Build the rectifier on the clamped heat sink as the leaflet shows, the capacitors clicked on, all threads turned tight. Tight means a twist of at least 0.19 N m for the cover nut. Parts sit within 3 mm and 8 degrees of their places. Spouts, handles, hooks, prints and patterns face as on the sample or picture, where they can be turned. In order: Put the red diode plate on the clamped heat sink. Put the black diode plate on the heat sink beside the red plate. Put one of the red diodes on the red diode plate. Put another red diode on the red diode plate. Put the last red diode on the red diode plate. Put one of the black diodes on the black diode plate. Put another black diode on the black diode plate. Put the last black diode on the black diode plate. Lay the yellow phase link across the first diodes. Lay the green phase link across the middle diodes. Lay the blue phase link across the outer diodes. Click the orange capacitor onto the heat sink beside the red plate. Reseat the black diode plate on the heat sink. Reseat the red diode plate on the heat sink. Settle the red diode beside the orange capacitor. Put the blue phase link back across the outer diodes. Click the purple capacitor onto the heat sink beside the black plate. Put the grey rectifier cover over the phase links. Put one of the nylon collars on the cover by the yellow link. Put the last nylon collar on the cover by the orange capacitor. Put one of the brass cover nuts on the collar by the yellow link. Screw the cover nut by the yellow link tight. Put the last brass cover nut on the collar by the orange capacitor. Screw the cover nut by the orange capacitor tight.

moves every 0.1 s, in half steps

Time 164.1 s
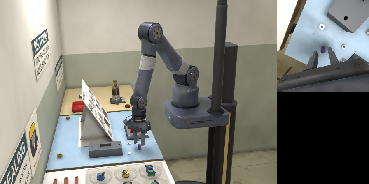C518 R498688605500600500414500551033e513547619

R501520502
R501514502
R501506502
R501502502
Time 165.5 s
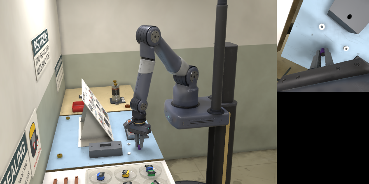C518 R498691605500600500414500551014e511550617

R502480511500504500500
R507470529500512500500
R511464550500522500500
R514460572500530500500
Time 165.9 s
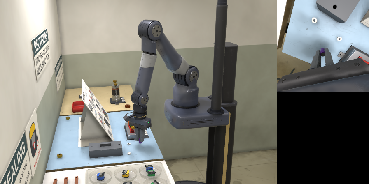C518 R499685613500600500421500562014e513544623

R516458585500536500500
R514460594500538500500
R510462599500538500500
R501468603500536500500
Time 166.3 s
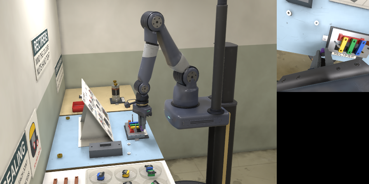C518 R502676633499600499442500581014e516535638

R490474608502536499500
R480480607502536499500
R473486604503536501500
R471496601503536501500
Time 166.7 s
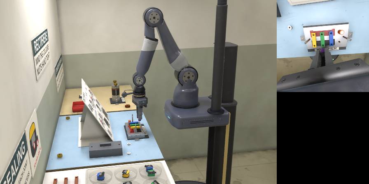C518 R498672656500600500467500594014e518531656

R471506594501534502500
R477526570500526500500
R483542547502518499500
R491540523
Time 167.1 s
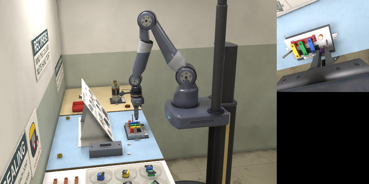C518 R494677669500600500483500599014e511536667

R497530509501502502500
R499516503
hold
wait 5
R502502499
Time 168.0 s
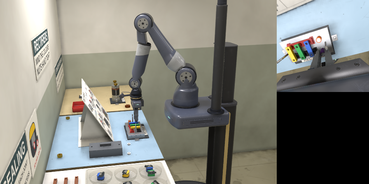C518 R493682670499600500484500599014e507539668

R502506499
R500508500
R498510501
R498510501
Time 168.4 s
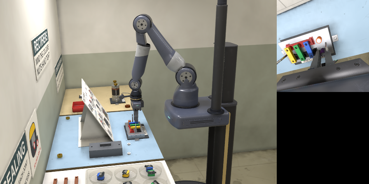C518 R493683670499600500484500599014e505541669

R501512502
R501514502
R500516500
R500518500
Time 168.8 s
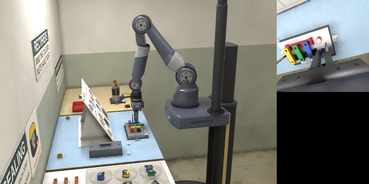C518 R493684670499600500484500599014e504541669

R498520501
R498520501
hold
hold
hold
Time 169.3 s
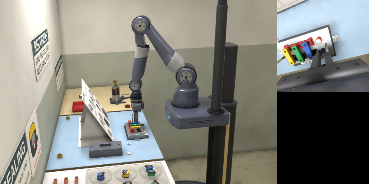C518 R493685670499600500484500599014e503542669

hold
R500506500
R500500500500500500510
R500500500500500500508
hold
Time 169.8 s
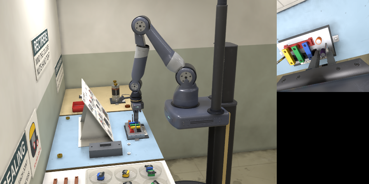C518 R493685670499600500484500599022e503542669

R501498502
hold
hold
R500500500
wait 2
R501488502
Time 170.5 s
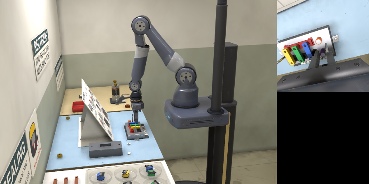C518 R493685670499600500484500599022e503542669

R501474502
R503462501
R502452499
R502452499
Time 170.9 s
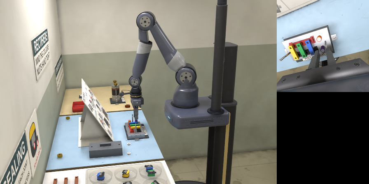C518 R493677670499600500484500599022e511536668

R501458497500498500540
R497468481500490500540
R491478461500480500540
R484486446500472500540
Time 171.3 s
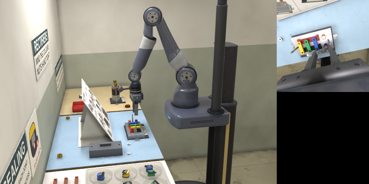C518 R492670665499600500476500597043e519531664

R480492437500466500533
R481494431499462498500
R481496431499462498500
R478498433498464501500
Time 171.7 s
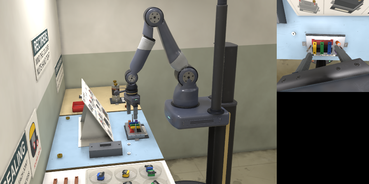C518 R487669651500600500451500587076e518531655

R478500433498464501500
R478502433500464500500
R476502434500464500500
R474504436498462501500
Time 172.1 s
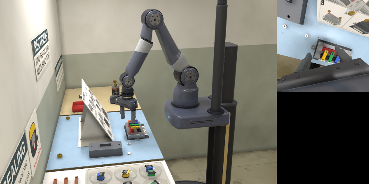C518 R482669636500600500429500570076e516533647

R474506436498462501500
R471506438500464500500
R468506437500464500500
R466506438500464500500
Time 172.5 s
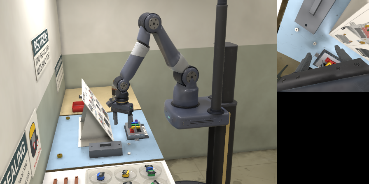C518 R475671622500600500412500547076e513537639

R466508441498464501500
R464510442498464501500
R462510446500462500500
R459510448500462500500
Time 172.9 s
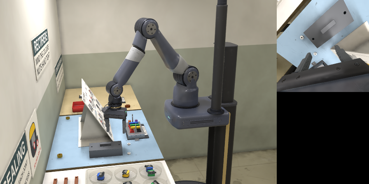C518 R467673609500600500402500520076e508543632

R458510451498464501500
R458512454498464501500
R461516459500466500500
R471518471500476500500
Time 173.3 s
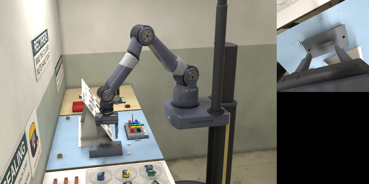C518 R457676598500600500400500493076e503551626

R483516485498488501500
R494508494498494501500
hold
hold
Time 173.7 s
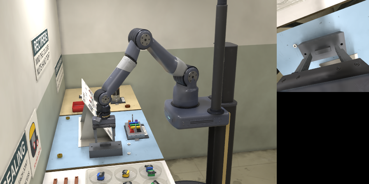C518 R455679596500600499401500486076e501554624

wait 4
R502498503
hold
hold
hold
R501504504
R501512504
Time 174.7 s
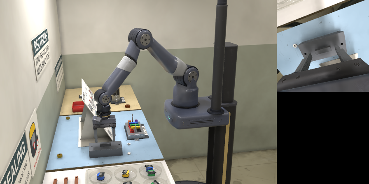C518 R455679596500600499401500486076e501554624

R501518504
R501520504
R501516502
R501512502
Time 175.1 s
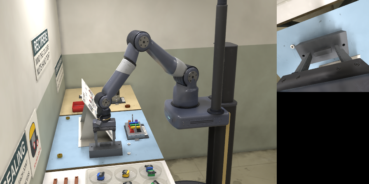C518 R455683597500600499401500486076e499557624

R501506502
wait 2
R501498502500500500460
R501498502500500500460
R501498502500500500460
hold
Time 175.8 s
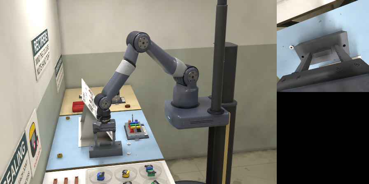C518 R455684597500600500401500486076e499557623

hold
R504498502500500500460
R504498502500500500460
R501498502500500500490
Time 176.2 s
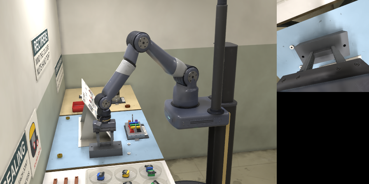C518 R455684597500600500401500486055e499557623

R501498502500500500490
R501498502500500500490
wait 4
R504490502500502500500
R508480502500504500500
R526468500498514501500
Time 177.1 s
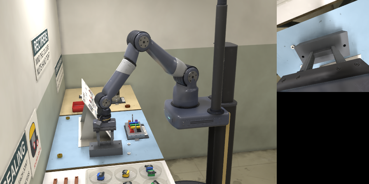C518 R456682597500600500401500488055e500556624

R545462499500524500500
R556458501500530500500
R561460505500534500500
R561462512499538498500
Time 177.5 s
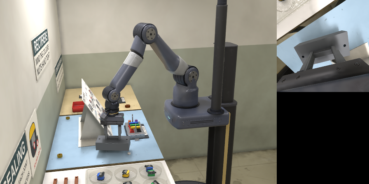C518 R467674596499600500401499510055e509546625

R555466521499536498500
R550466529500536500500
R545464540500536500500
R540466550499536498500
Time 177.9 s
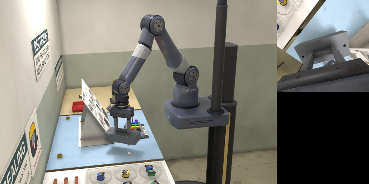C518 R478667602499600500407500538055e517537630

R533470557499536498500
R526474562500536500500
R523476564502536499500
R521478568502536499500
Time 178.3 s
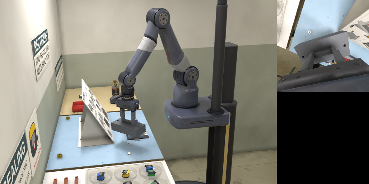C518 R484661615500600499421500562055e524531639

R518482567500536500500
R515486567500536500500
R514488568500536500500
R510492570500536500500
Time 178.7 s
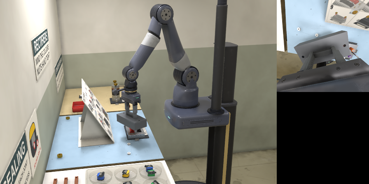C518 R487658628500600499439500579055e529527647

R509494571500536500500
R507496569502536499500
R506498570502536499500
R506504570500534500500
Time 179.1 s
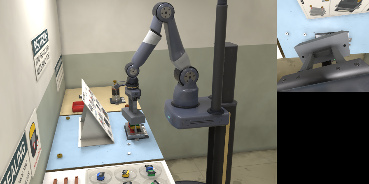C518 R489657645500600500467500594055e531525654

R505508566501532502500
R504512546503522501500
R502514525502512499500
R502510511
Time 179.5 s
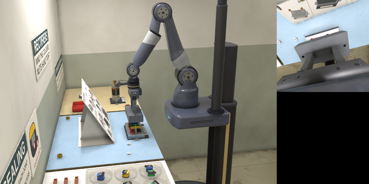C518 R490660655500600500484500599055e529526658

hold
R500498500
hold
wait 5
R500500500
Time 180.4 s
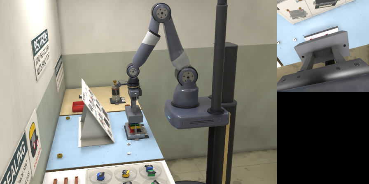C518 R490660656500600500484500599055e528526658

hold
hold
hold
R501506502
R501516502
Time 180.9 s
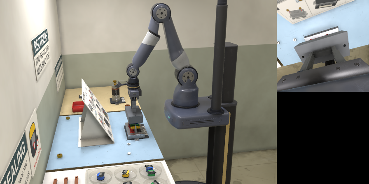C518 R490661656500600500484500599055e527526658

R499532503
R499542503498502501500
R501544502
R501536502500500500500
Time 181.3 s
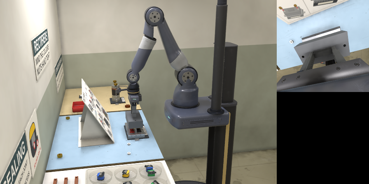C518 R490670656500600500485500599055e518531658

R501530502
R500526500
R502520499
R500514500
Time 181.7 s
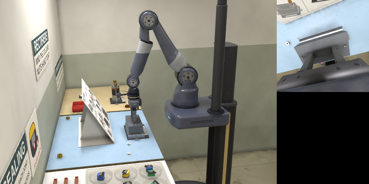C518 R490676656500600500484500599055e511535658

R501508502
hold
hold
hold
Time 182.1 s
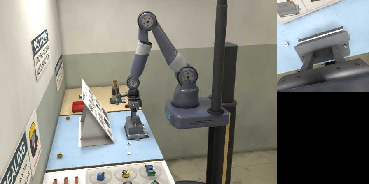C518 R490677656500600500484500599055e510536658

hold
R502500499500500500510
R502500499500500500507
hold
R501498502
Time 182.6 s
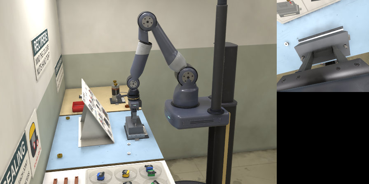C518 R490677656500600500484500599062e510536657

hold
hold
hold
R501488502
R500478500
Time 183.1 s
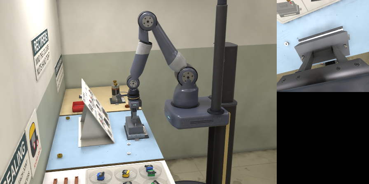C518 R490677656500600500484500599062e511535658

R501472494
R499472484
R494478461
R489486436498500501472
